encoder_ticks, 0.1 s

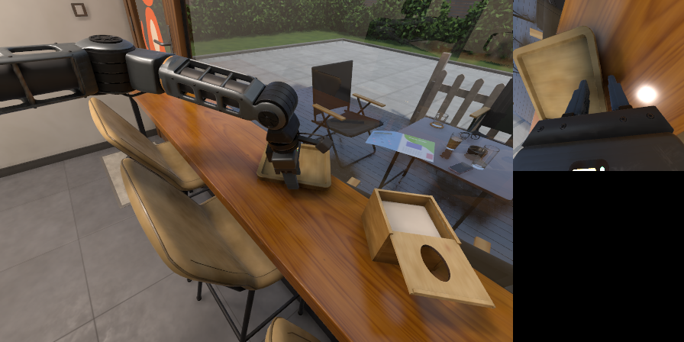R joints 22 88 95 83 109 73 -12, 664 -601 1009, 22 -27 -94, -97 7 -24, 36. Torso joints 393. Camera 187 -557 1398, 78 9 -62, 14 -99 4
2294,3048,3131,2989,3284,2875,1909,36,393

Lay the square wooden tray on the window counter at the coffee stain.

2296,3041,3135,2986,3290,2868,1908,36,393
